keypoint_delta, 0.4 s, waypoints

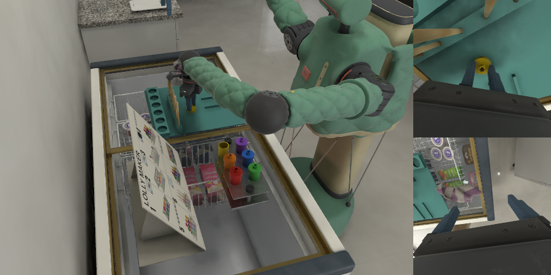R -189 633 1605, 0 100 0, -32 0 95, 110. L -64 877 1172, 0 100 0, 40 0 92, 28. Base. Camera 906, 0 67 74, 100 0 0

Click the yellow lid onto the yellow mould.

R500500500499500499499500499 L500499500489500474511500525 B500500500
